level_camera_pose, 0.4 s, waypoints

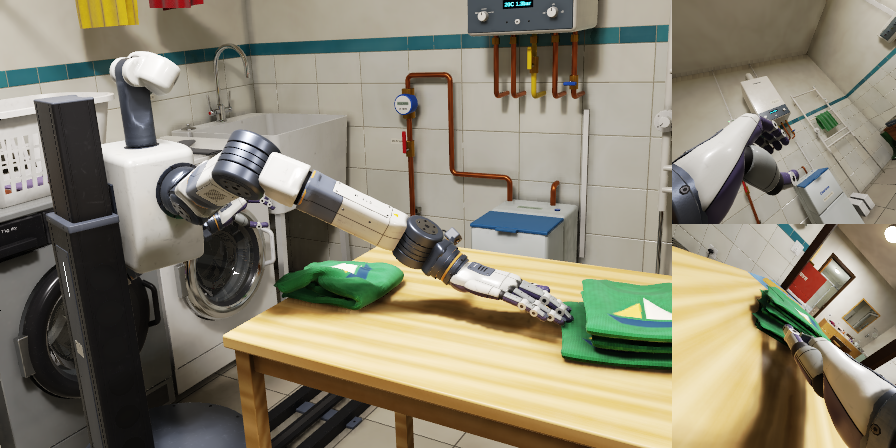R 268 527 1088, 32 93 -18, 81 -37 -45, 19, tips 56 103 75, 26 135 106, 5 140 113, -16 135 108, -39 120 88. L -240 553 2004, 88 41 26, -39 91 -12, 40, tips 15 -19 124, 21 -75 125, 4 -74 125, -13 -75 121, -27 -77 109. Base. Camera 1314, -2 28 96, 100 7 0
R567632522532593482581463455019t500500500i500500500m500500500r500500500l500500500 L440638751588541526461591488040t500500500i500500500m500500500r500500500l500500500 B500500500

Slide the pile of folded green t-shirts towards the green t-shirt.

R562633524530594483582466454004i499500501m499485509r500501499 L440638751588540525462592489041t500502500i500501500m500499500l499500500
